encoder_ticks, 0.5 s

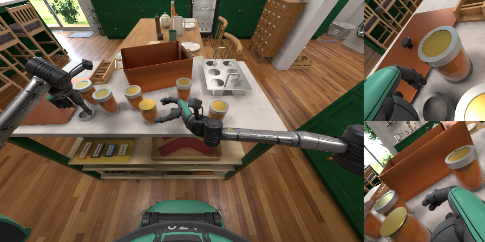R joints 69 44 -91 123 -11 -40 157, 468 81 70, 16 93 -35, 99 -17 -1, 84, tips 15 -2 124, 24 96 126, 6 96 125, -10 40 66, -21 39 60. L joints 31 56 -15 111 25 -104 76, 503 422 48, 0 -1 -100, -50 -87 0, 84, tips 15 3 124, 23 -96 126, 7 -96 126, -10 -40 66, -21 -39 60. Torso joints 215. Base. Head 0 43. Camera 150 0 416, 61 0 -79, 0 -100 0
2837,2548,1014,3445,1918,1598,3840,84,15,-2,124,24,96,126,6,96,125,-10,40,66,-21,39,60,2406,2680,1882,3307,2329,863,2908,84,15,3,124,23,-96,126,7,-96,126,-10,-40,66,-21,-39,60,215,0,0,2048,2049,2538

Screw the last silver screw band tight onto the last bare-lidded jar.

2765,2477,1071,3389,1918,1600,3784,82,15,0,124,24,95,126,6,95,125,-10,40,66,-21,39,59,2355,2685,1885,3303,2318,910,2923,75,15,-3,124,23,-92,126,7,-91,126,-10,-40,66,-21,-39,60,214,0,0,2048,2049,2538
